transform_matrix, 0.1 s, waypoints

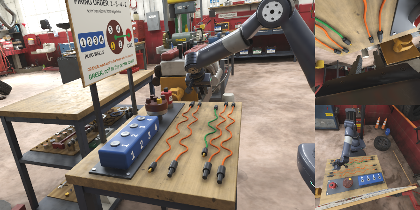R 497 -375 898, -13 -67 -73, 98 -21 2, 35. Camera 488 740 1221, 20 -93 -32, -98 -17 -10
matrix: 0.169 0.977 -0.128 0.497 0.711 -0.211 -0.671 -0.375 -0.683 0.023 -0.730 0.898; gripper: 0.035

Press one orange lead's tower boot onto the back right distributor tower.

matrix: 0.107 0.989 -0.106 0.514 0.700 -0.151 -0.699 -0.377 -0.707 0.001 -0.708 0.884
